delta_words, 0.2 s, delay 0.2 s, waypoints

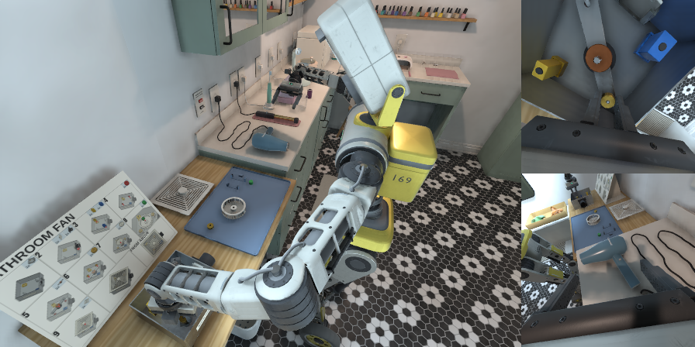R 117 533 1193, -44 57 -69, -85 0 53, 110. L -211 720 253, 0 100 1, 100 0 -8, 24. Base. Camera 773, 0 64 76, 100 0 0

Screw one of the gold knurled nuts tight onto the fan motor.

R left 1 tipaway 0 L right 1 down 2 near 3 tipnear 1 cw 48 close 24 B500500500
